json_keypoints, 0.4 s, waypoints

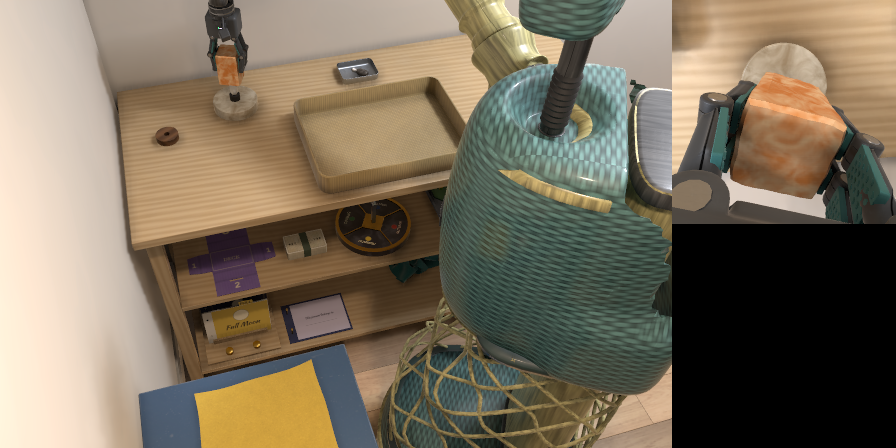R 837 -473 153, -1 1 -100, 99 13 0, 58. Base. Camera 168 898 1201, 18 -64 -75, -96 -26 0
{"arm": {"points": [837.4, -474.0, 272.6, 798.3, -478.1, 152.7, 875.2, -468.2, 152.4]}, "base": [0.0, 0.0, 0.000]}

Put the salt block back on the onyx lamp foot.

{"arm": {"points": [838.4, -476.4, 246.5, 802.6, -480.4, 126.7, 873.0, -471.4, 126.4]}}
